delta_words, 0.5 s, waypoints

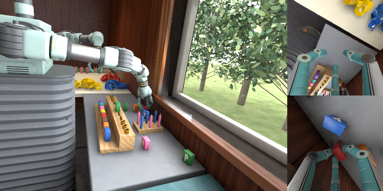R 66 379 998, 27 96 11, -75 14 65, 21, tips 0 -13 147, 25 15 149, -11 7 146. L -332 224 1246, 0 100 0, 20 0 98, 49, tips 0 33 146, 28 -17 147, -28 -17 147. Base. Camera 427, 3 29 96, 99 -11 0

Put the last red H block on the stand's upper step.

R left 28 up 55 near 11 tipnear 1 tipleft 2 close 15t500500500i495498499m503501499 L right 0 tipaway 0 open 1t500500500i500500500m500500500 B500500500
